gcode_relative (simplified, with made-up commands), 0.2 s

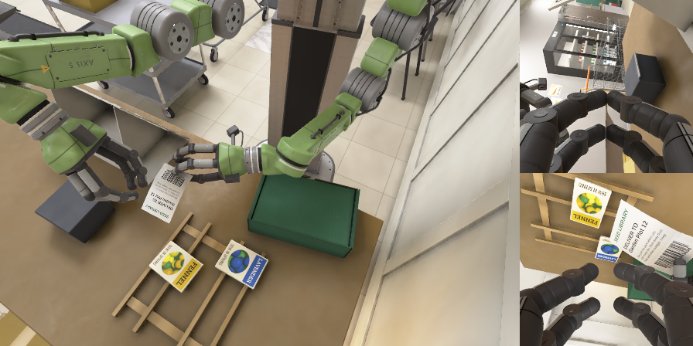R 612 -208 1022, 8 58 -81, -99 -4 -13, 13, tips 19 -14 147, 18 15 147, -18 14 147, -18 -14 147. L 502 -182 956, 35 -93 -8, -15 3 -99, 0, tips 18 7 146, 18 -6 146, -18 -7 146, -18 7 146. Base. Camera 774 94 1460, -52 -17 -84, -31 95 0

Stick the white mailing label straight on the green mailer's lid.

T1 G91 G1 X0.4 Y-0.3 Z-0.4 A0.0 B0.0 C0.0 S12.7
T2 G91 G1 X0.6 Y-0.3 Z-0.4
M100 (base) -43.0 35.6 0.3
